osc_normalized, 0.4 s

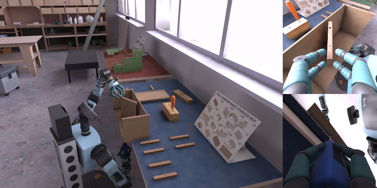R 332 -67 608, 0 0 100, -95 -32 0, 15, tips 19 -15 129, 19 16 130, -19 18 130, -19 -17 130. L 363 13 1042, 20 -72 -67, -96 -27 1, 22, tips 19 21 129, 19 -17 128, -19 -17 128, -19 17 129. Base. Camera -329 -1239 1735, 52 74 -43, 81 -58 -1

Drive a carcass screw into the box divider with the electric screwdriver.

[0.000, 0.000, 0.000, 0.000, 0.000, 0.000, 1.00, 0.000, 0.000, 0.000, 0.000, 0.000, 0.000, 0.000, 0.000, 0.000, 0.000, 0.000, 0.000, 0.034, -0.130, -0.120, 0.003, 0.000, -0.009, 0.31, 0.000, 0.010, 0.002, 0.000, -0.022, 0.007, 0.000, -0.022, 0.007, 0.000, 0.022, 0.007, 0.000, 0.000, 0.000]
